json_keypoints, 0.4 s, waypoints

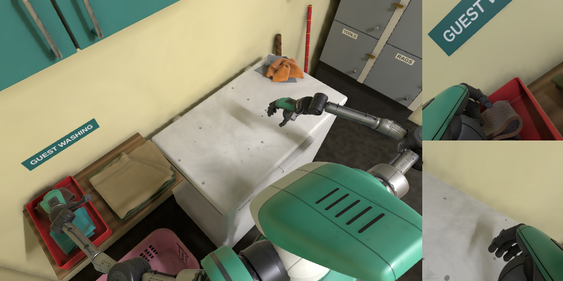R 492 -320 999, 12 15 -98, 99 10 13, 50, tips 15 14 125, 21 79 125, 4 79 125, -13 80 122, -28 82 109. L 689 594 887, 39 9 -92, -89 -21 -40, 50, tips 14 -3 124, 15 -92 126, 7 -44 74, -10 -40 66, -21 -39 59. Base. Camera -3 257 1906, 50 -26 -83, -52 -86 -4
{"right": {"points": [477.8, -338.0, 1117.1, 457.0, -323.8, 994.7, 526.2, -317.0, 1003.8], "thumb": [15.3, 14.0, 124.6], "index": [21.3, 79.1, 125.3], "middle": [3.9, 79.3, 125.3], "ring": [-12.7, 79.6, 121.5], "little": [-27.7, 81.6, 109.4]}, "left": {"points": [641.6, 583.0, 996.5, 657.5, 586.9, 872.6, 719.8, 601.9, 900.8], "thumb": [14.4, -2.5, 124.4], "index": [14.8, -91.6, 125.5], "middle": [6.6, -43.5, 73.9], "ring": [-9.9, -40.1, 66.1], "little": [-21.3, -38.6, 59.1]}, "base": [0.0, 0.0, 0.000]}

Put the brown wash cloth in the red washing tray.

{"right": {"points": [478.0, -338.0, 1117.0, 457.3, -323.8, 994.6, 526.4, -317.0, 1003.7], "thumb": [15.4, 13.8, 124.5], "index": [21.2, 79.3, 125.3], "middle": [4.0, 79.3, 125.3], "ring": [-12.7, 79.8, 121.6], "little": [-27.6, 80.9, 109.4]}, "left": {"points": [626.5, 584.6, 1001.6, 642.9, 587.2, 877.5, 705.9, 602.7, 906.5], "thumb": [16.2, -0.5, 124.5], "index": [14.8, -92.3, 125.5], "ring": [-9.9, -40.3, 65.6], "little": [-21.0, -38.6, 59.1]}, "base": [0.0, 0.1, 0.000]}
